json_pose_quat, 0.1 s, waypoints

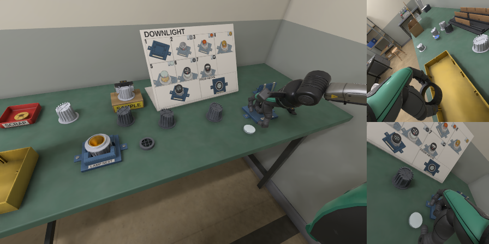R 450 -442 908, 3 -1 -100, 98 -20 3, 32, tips 16 14 108, 16 79 109, 6 44 74, -10 40 66, -22 39 60. L 458 352 1003, 0 0 -100, 4 -100 0, 50, tips 15 -13 124, 24 -79 126, 6 -79 125, -10 -43 56, -22 -42 51. Base. Camera 143 -31 1285, 67 -29 -69, -36 -93 5
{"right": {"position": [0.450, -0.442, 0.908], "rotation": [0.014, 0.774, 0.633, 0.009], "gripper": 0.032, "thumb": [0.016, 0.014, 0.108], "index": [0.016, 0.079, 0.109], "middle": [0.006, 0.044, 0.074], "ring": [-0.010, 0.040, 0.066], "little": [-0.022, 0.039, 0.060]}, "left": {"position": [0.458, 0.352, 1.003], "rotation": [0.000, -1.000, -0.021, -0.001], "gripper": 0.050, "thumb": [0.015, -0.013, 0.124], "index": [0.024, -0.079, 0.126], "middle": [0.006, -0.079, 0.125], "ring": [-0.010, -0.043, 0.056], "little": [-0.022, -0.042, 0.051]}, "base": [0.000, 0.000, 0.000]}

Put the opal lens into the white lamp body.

{"right": {"position": [0.448, -0.437, 0.876], "thumb": [0.016, 0.014, 0.109], "index": [0.016, 0.080, 0.109], "ring": [-0.010, 0.041, 0.066], "little": [-0.021, 0.039, 0.060]}, "left": {"position": [0.459, 0.351, 1.003], "gripper": 0.036, "thumb": [0.018, -0.047, 0.115], "index": [0.022, -0.062, 0.122], "middle": [0.006, -0.062, 0.120], "ring": [-0.010, -0.042, 0.057], "little": [-0.021, -0.041, 0.052]}, "base": [0.000, 0.000, -0.001]}
